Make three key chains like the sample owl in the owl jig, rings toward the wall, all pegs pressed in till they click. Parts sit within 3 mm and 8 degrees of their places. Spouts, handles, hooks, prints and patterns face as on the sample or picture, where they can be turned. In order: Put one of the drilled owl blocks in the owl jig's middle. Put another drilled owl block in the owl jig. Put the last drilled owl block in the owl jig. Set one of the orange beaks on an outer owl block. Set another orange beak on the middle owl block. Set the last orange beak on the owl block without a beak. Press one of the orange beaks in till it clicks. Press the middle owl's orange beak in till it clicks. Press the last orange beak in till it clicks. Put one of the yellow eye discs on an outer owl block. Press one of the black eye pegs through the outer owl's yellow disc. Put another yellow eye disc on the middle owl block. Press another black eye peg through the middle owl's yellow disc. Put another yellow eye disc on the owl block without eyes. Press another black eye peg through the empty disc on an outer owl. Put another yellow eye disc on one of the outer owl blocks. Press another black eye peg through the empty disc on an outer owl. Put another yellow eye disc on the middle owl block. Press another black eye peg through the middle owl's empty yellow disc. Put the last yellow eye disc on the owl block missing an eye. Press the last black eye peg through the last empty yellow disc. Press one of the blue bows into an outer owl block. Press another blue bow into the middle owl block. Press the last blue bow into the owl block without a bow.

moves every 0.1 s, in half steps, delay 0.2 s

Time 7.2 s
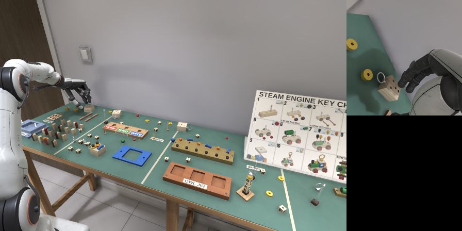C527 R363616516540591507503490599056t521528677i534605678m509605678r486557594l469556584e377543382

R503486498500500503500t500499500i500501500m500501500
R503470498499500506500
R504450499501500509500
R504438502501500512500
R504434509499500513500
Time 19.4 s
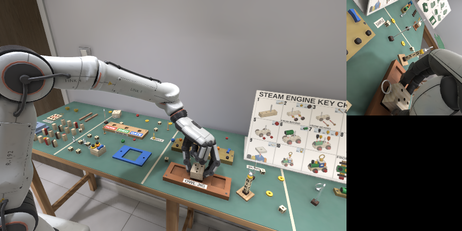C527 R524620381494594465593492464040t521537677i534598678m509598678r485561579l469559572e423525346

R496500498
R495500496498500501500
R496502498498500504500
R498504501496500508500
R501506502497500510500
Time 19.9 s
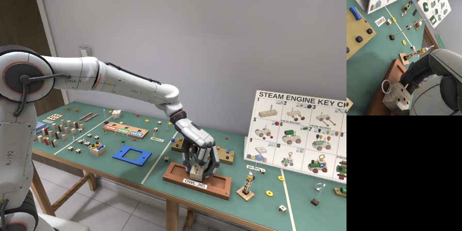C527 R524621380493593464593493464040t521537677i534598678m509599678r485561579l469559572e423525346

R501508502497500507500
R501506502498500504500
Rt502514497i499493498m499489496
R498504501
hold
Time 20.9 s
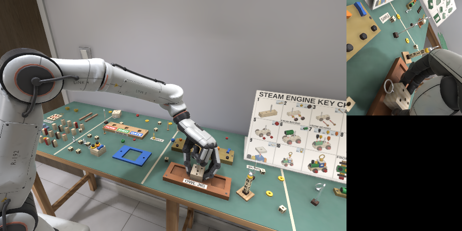C527 R524622381488592462593497464040t520537677i534598677m508599678r485561579l469559572e426527348

R500488500
hold
hold
hold
R498500497
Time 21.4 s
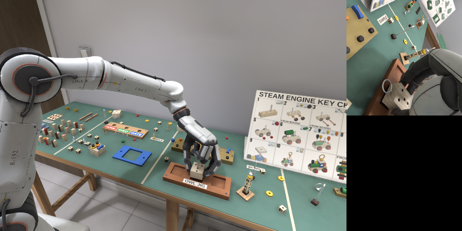C527 R524620381488592462593497464040t522537677i534598677m508598678r485561579l469559572e425526348

R499502496499500498500
R499502496
R499502496499498498500
R499504496
R499506498
R497506500
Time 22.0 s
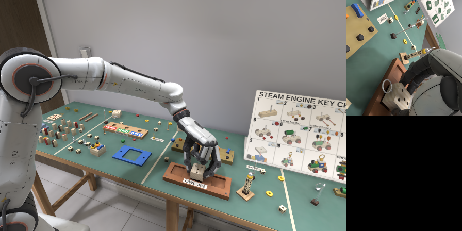C527 R525621380489592461593496465040t522537677i534598677m508598678r485561579l469559572e425526348

R496504498
R495500496
R495500496
R496504498496502505500t499515497m500491498
R499506498495502511500
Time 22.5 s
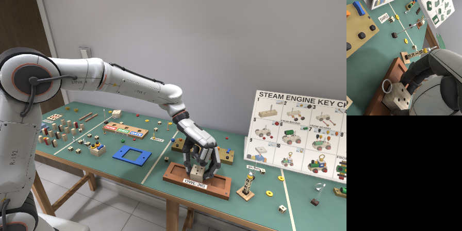C527 R524622380490592461594496465040t522537677i534598677m508598677r485561579l469559572e425526348

R502506499497500510500
R500506497497500507500
R500506497
R500506500
R499506498
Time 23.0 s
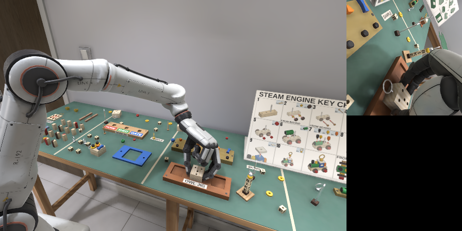C527 R525622380485590459594500465040t522536677i533597677m508597678r485561579l469559572e428528350

hold
hold
R499500498
R499492498
R499486498
R499484498
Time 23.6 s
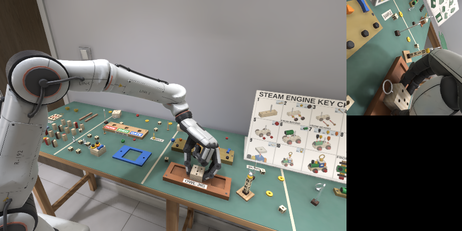C527 R525622380484590459593500464040t521536677i533597677m508597678r485561579l469559572e428528350

R499488498
hold
R499498498
hold
hold
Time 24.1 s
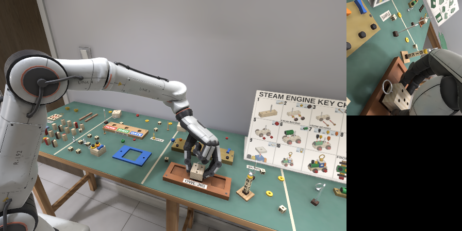C527 R525620380484590459594501465040t521536677i534598677m508597678r485561579l469559572e428528350

R499498498502500496500
R499500498503500493500
R499500498504500492500
R497502500504502492500
R497502500
R499506498
R499506498
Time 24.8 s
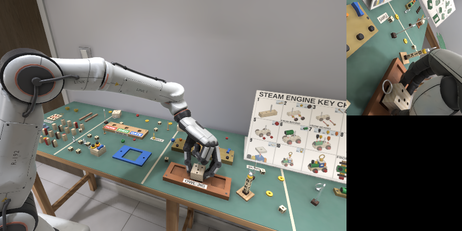C527 R525621380489591461593496464040t521536677i534598677m508597678r485561579l469559572e426526348

R496504498t499516496i500495499m500492497
R495500496
R495500496498500501500
R496504498496500505500
R499506498497500510500
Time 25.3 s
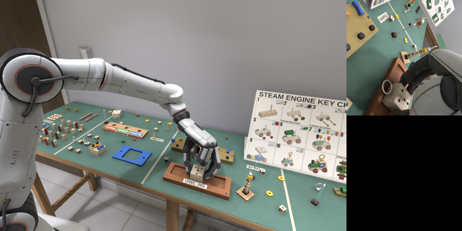C527 R524622380489591461593496464040t521536677i534598677m509598678r485561579l469559572e426526348

R500508497497500510500
R502506499497500507500
R502506499
hold
hold
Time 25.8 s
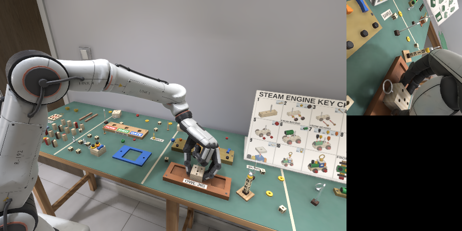C527 R525622380484590459593500464040t521536677i534597677m509598678r485561579l469559572e428528350

R500500497
R500494497
R499486498
R499482498
hold
hold
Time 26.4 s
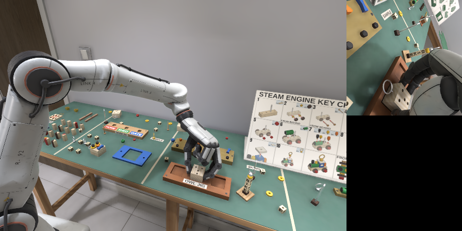C527 R525621380483589459593501464040t521536677i534598677m509598678r485561579l469559572e428528350

hold
R497498500502500496500
R497500500503502490500
R496500498505502489500
R496502498503502490500
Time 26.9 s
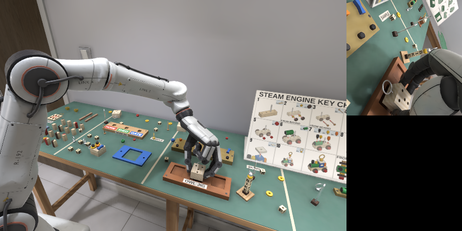C527 R525620380485590459593499464040t520536677i534598677m509598678r485561579l469559572e428528350

R496502498
R497506500500500497500
R499506498
R497504500t501516496m500491497
R496500498
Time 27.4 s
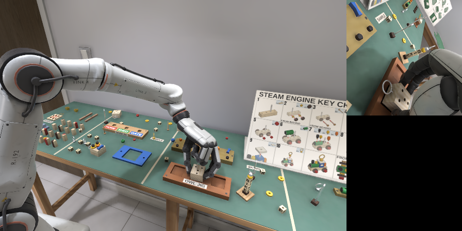C527 R525622380490592461592494462040t520536677i534598677m509598678r485561579l469559572e426527348

R493500497500500503500
R496502498499500506500
R499504498497500510500
R502506499496500508500
R502506499497502507500
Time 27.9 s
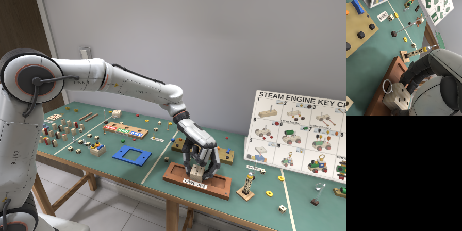C527 R524622380488591461593496463040t521537677i534598677m509598678r485561579l469559572e426527349

R502506499
R502506499500500503500
hold
hold
R499500498
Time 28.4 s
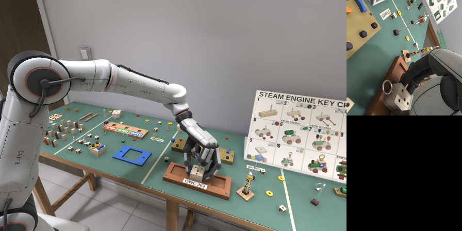C527 R525623380484590459593499462040t521536677i534597677m509598677r485561579l469559572e428528351

R499492498
R499486498
R499484498
R499488498
hold
hold
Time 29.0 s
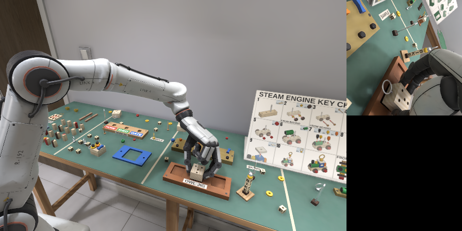C527 R525621380484590459593500462040t521536677i534598677m509598677r485561579l469559572e428528350

hold
R499500498502500496500t502516496
R497500500504500492500
R496500498505500489500
R496500498503500490500
R499502498
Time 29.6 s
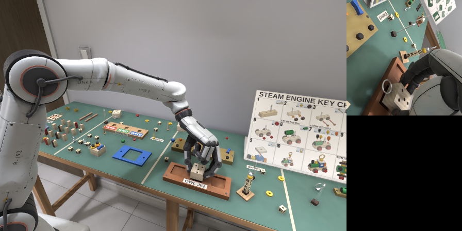C527 R525620380487591461593497462040t522536676i534598677m509598677r485561579l469559572e426527349

R499506498502500499500
R499506498
R496502498
R494502499
R493500497
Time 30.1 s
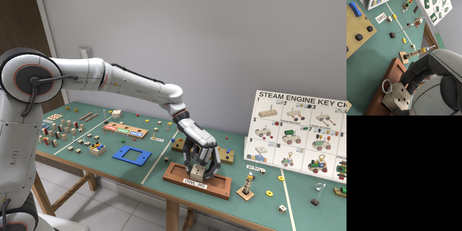C527 R525622380490592462592494462040t522536676i534598677m509598677r485561579l469559572e425526348

R496502498498500504500
R500504500496500508500
R502506499495500511500
R502502499
R502502499498500504500
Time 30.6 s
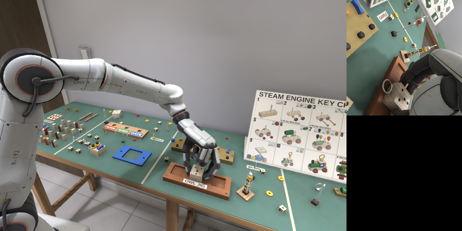C527 R524623380487591460593497463040t522537676i534598677m509598678r485561579l469559572e427527350

hold
hold
hold
R499500498t500508499i500497500m500495499
Rt500499500i500499500m500499500l500500501
Ri500501500m500501500l500500501
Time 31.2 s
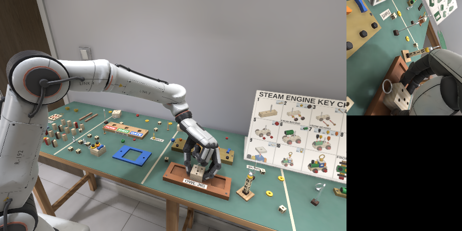C527 R525622380485590459593499463040t522536676i534598677m509598678r485561579l469559572e428528350

R499500498t500499500i500502500m500502500l501500500
Rt500499500i500503500m500503500l501500500
R499496498t500498500i500504500m500503500
R499484498t500493500i500509501m500506500r501497504l501498503
R497468500i500509501r500498504l500498504
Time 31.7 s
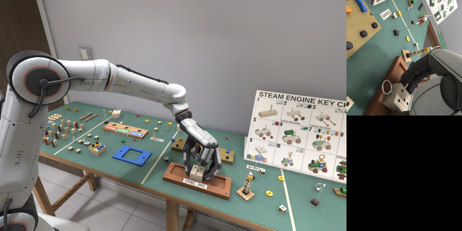C527 R524622380484590459593499463046t522533677i534600677m509601678r485562579l469559572e428528350

R492460506502490499500i500504501r500497509l501497508
R483464514502480499500t500499500i500499500r500499506l501499505
R466474535502466499500l501500502
R448488555500454500500r500500503l501500502
R433494568500446500500r500500503
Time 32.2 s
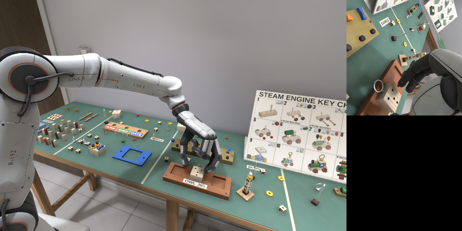C527 R522615382489590458596499473058t521527677i534606678m509606678r486558588l469556580e424526347

R428496574503442500500r500500503l500500502
R425498577506440501500r500500503l500500503
R423498578504438502500
R425500577504438502500r500499502
R426500575504438502500l501499501
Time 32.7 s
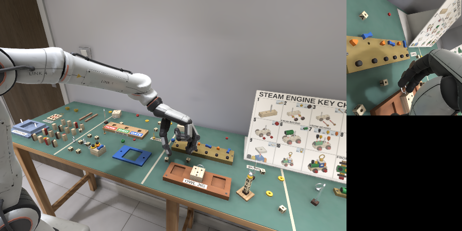C527 R506614402512590459597498525058t521527677i534606678m509606678r486558592l469556583e409521338

R425500574505438504500
R426498575505436504500
R429498573505438504500
R428498574504438505500
R431500572504440505500
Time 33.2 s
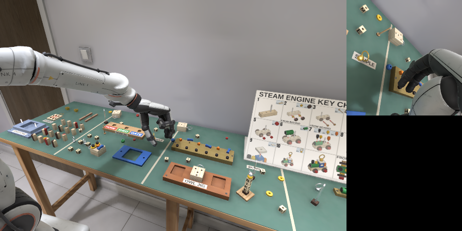C527 R487613424532591473566498575058t521527677i534606678m509606678r486557594l470555585e401519328

R435500571505440506500
R441500562504446505500
R449498556504452505500
R453498551504456505500
R456498552504458505500
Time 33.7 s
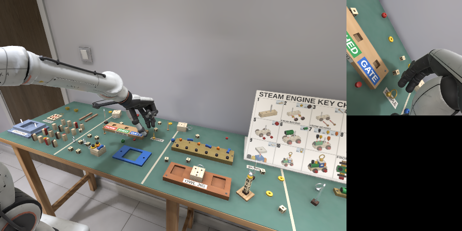C527 R470613443540591493519499598058t521527677i534606678m509606678r486557594l470555585e400519326

R453500551502456506500
R454500553502456506500
R451500555502454506500
R447498560502450503500
R445498567502446503500
